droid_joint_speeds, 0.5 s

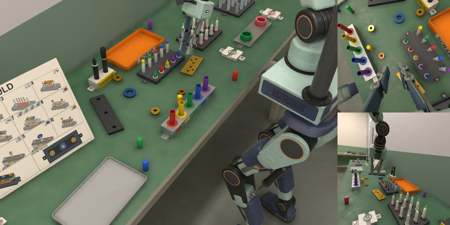R joints 23 28 35 121 11 35 -83, 425 153 141, -4 38 -93, 99 -10 -8, 26. Torso joints 373. Base. Camera -388 1126 1051, 48 -52 -70, -73 -68 1

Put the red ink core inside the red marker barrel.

[-0.88, 0.30, -0.63, -0.79, -0.51, 0.36, 1.18, 0.82, 0.000, 0.000, 0.000, 0.000]
